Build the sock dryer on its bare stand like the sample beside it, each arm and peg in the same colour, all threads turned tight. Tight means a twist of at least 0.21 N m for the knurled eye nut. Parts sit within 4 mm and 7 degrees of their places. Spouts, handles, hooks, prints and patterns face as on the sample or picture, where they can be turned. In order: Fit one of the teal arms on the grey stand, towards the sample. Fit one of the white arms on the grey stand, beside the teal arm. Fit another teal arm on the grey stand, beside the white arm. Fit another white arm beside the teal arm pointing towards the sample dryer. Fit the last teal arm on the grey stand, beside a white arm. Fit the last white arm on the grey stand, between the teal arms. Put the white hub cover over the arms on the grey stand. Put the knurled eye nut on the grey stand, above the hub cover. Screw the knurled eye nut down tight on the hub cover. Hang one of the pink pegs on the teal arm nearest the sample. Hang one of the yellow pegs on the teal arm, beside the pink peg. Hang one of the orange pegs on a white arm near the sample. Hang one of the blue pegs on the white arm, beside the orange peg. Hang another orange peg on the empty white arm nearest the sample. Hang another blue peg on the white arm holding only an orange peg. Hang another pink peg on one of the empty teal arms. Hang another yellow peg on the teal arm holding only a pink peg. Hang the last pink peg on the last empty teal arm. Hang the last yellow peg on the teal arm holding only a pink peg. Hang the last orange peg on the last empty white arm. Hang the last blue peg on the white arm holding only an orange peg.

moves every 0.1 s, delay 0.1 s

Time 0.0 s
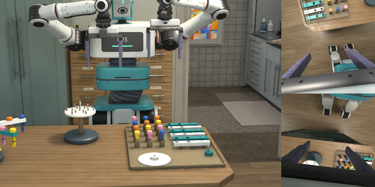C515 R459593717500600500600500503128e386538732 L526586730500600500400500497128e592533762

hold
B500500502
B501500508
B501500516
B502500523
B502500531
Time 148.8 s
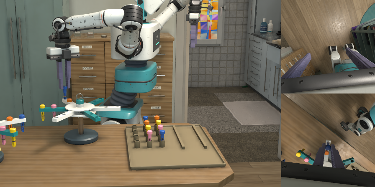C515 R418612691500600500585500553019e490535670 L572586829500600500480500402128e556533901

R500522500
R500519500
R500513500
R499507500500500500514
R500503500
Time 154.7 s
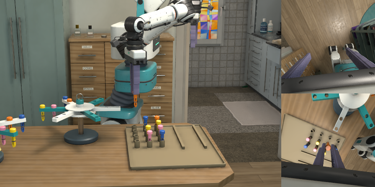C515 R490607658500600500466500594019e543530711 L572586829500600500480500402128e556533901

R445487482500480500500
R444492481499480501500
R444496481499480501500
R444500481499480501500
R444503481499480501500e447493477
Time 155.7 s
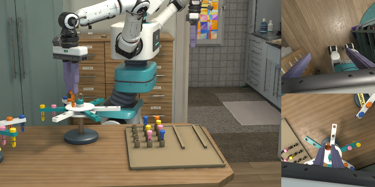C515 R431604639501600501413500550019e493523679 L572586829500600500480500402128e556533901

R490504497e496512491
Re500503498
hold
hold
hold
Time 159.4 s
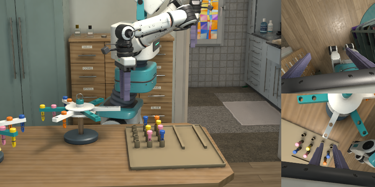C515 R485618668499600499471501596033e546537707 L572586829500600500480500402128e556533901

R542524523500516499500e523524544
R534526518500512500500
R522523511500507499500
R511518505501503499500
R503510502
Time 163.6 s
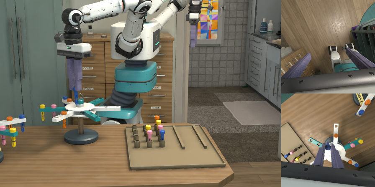C515 R435600636501600501417500556019e494523679 L572586829500600500480500402128e556533901

R470511480499494501500e477532477
R482510488e486524485
R492506494e494512493
R498502498499500500500e499504498
hold
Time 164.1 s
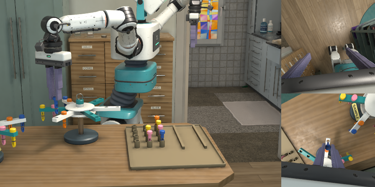C515 R420606627500600500412500548019e483537669 L572586829500600500480500402128e556533901

hold
R500504499
R500509499e502507496
R500514500e504512494
R500517500e503511495
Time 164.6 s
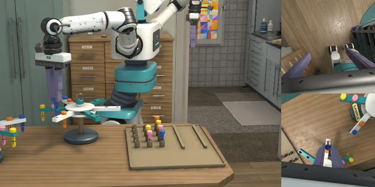C515 R420607627500600500412500547019e483539668 L572586829500600500480500402128e556533901

R500520500
R500522500
R500522500
R500519500
R500513500
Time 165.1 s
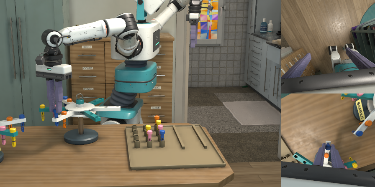C515 R420618627500600500412500548019e484543666 L572586829500600500480500402128e556533901

R500508500500500500514
R500504500
hold
hold
hold
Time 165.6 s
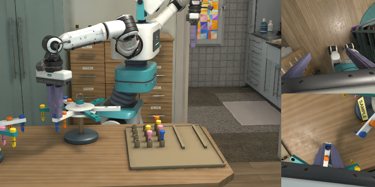C515 R420623627500600500412500548021e484544665 L572586829500600500480500402128e556533901

hold
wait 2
R500490500
R503481500
R513478501500502500500
R525480502500505500500
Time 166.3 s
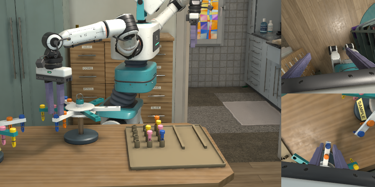C515 R421619627500600500412500548033e484543666 L572586829500600500480500402128e556533901

R542487503500512500500
R555495504500518500500
R560502505500521500500
R561507505501522500500
R561510505501523499500
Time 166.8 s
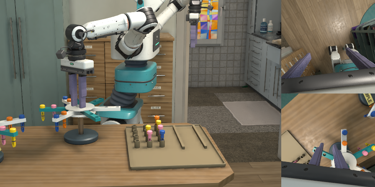C515 R444613628499600499427500568033e506537672 L572586829500600500480500402128e556533901

R560512504500523499500
R560513504500523499500
R560515504500523499500
R559517505500523499500
R558518505501522499500
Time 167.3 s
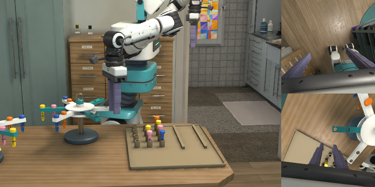C515 R477620631499600499462501592033e531542684 L572586829500600500480500402128e556533901

R554519504501519499500
R548519503500515500500
R535517503500510500500
R522514502
R510507500500501499500
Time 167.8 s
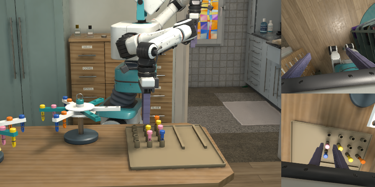C515 R504630633499600500493500600033e545551695 L572586829500600500480500402128e556533901

hold
R500500500
hold
R499501500
R499507499
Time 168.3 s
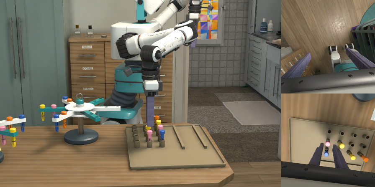C515 R507632633500600500494500600033e546552696 L572586829500600500480500402128e556533901

R500513500
R500517500
R500517500
R500512500
R500507500500500500467
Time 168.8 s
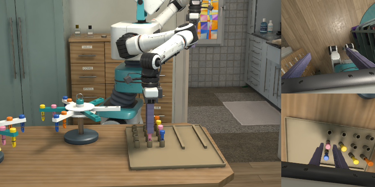C515 R507640633500600500493500600033e546555695 L572586829500600500480500402128e556533901

hold
R500501500
hold
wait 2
R500499500
R500490500
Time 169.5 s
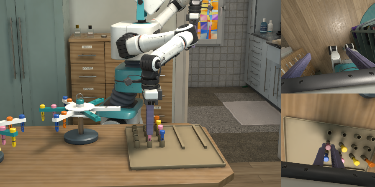C515 R506641633500600500494500600019e546556694 L572586829500600500480500402128e556533901

R499478500500499500500
R497463502500498500500
R494452506500495500500
R485449514500488500500
R476452521500482500500
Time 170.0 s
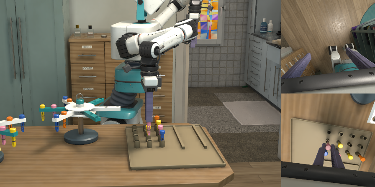C515 R505626634500600499490501599019e546549697 L572586829500600500480500402128e556533901

R468460528501479500500e489466511
R462467533501478501500
R458474536501478501500
R456480538501477501500
R455485539501477501500
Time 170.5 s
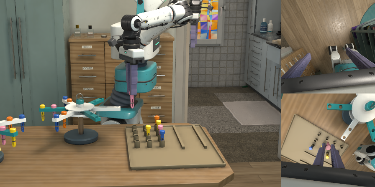C515 R487605650500600499453501588019e540532704 L572586829500600500480500402128e556533901

R454489540501477501500
R453494540501477501500e472470507
R453499539501478501500
R455504538501481501500
R460509534501485501500
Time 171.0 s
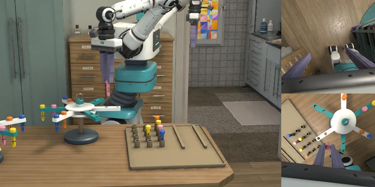C515 R463600671501600499421501561019e526515708 L572586829500600500480500402128e556533901

R472513523500490501500
R484514513
R493509505501499502500
R497503501
hold
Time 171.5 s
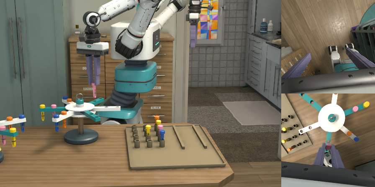C515 R450605682501600500412501547019e515509707 L572586829500600500480500402128e556533901

hold
R501504500
R501509500
R500514500
R500517500
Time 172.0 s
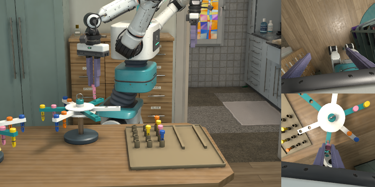C515 R450607682500600500412500548019e515510706 L572586829500600500480500402128e556533901

R500520500
R500523500
R500522500
R500519500
R500513500
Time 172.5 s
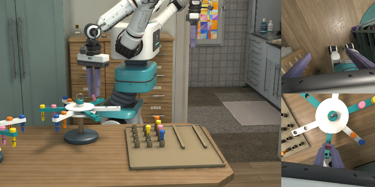C515 R450618682500600500412500548019e510510701 L572586829500600500480500402128e556533901

R500507500499500500514
R500503500
hold
hold
hold
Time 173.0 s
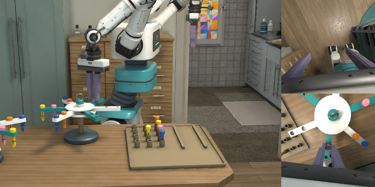C515 R450622682500600499412500547030e508510700 L572586829500600500480500402128e556533901

hold
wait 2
R500491500
R502482499500501500500
R509477495500503500500
R518478489500507500500
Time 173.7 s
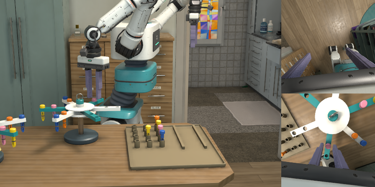C515 R450619682500600499412500548033e510510702 L572586829500600500480500402128e556533901

R530485480500514500500
R542494474500521500500
R548503470500525499500
R550509470500527499500e535529504
R549513469500527499500
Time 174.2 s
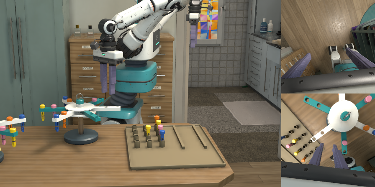C515 R468612671499600500430500572033e531520706 L572586829500600500480500402128e556533901

R549515470499527499500
R548519470499527499500
R546522471499527499500
R542525473499524499500
R536526477499519499500
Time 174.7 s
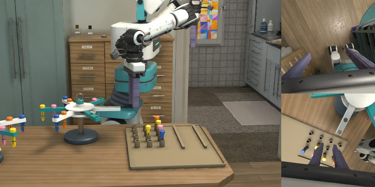C515 R494621655499600500474499597033e546538708 L572586829500600500480500402128e556533901

R524523484499512499500
R513518491
R505510496
hold
hold
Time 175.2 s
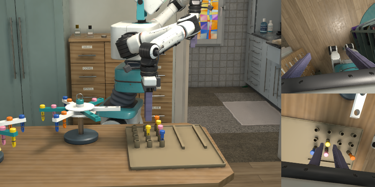C515 R505632648499600500493500600033e550547706 L572586829500600500480500402128e556533901

hold
R500507500e499500498
R500514500e499502496
R500517500
R500517500
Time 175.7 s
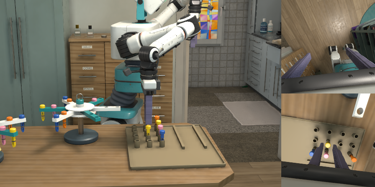C515 R506636648500600500493500600033e550547706 L572586829500600500480500402128e556533901

R499512500
R499507500500501500467
R500503500
hold
hold
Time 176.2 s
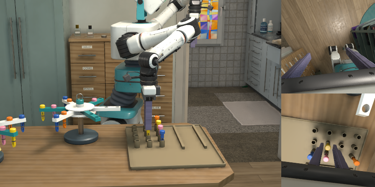C515 R505641648500600500494500600033e550550704 L572586829500600500480500402128e556533901

hold
R500500500
R500499500
R500490500
R500479501
R497469503500498500500
